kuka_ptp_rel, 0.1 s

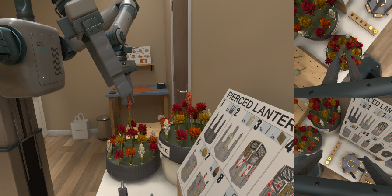R joints 103 78 -83 125 -85 84 -158, 515 -390 417, 34 16 -93, 43 -90 0, 128. L joints 121 5 -120 119 93 -49 68, 477 -65 296, 16 -13 -98, -65 -76 -1, 24. Torso joints 843. Base. Camera 613 -779 475, -8 97 -23, 100 7 -5

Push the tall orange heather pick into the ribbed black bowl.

L: PTP_REL {A1 -1.20, A2 -0.49, A3 -0.99, A4 -0.18, A5 -1.94, A6 0.61, A7 1.11}
L: GRIP(18.1)
